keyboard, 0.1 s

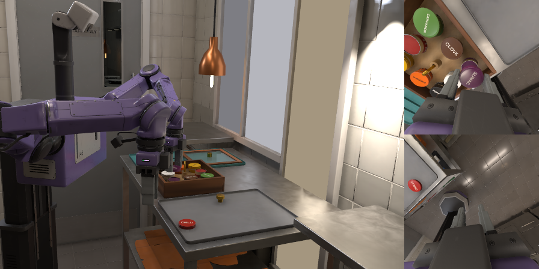R -113 364 877, 0 100 0, -9 0 -100, 32. L -91 455 1405, 0 100 -1, -47 -1 -88, 54. Base. Camera 561, 1 22 97, 100 -4 0

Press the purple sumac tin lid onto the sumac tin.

L> f2 w1 x9
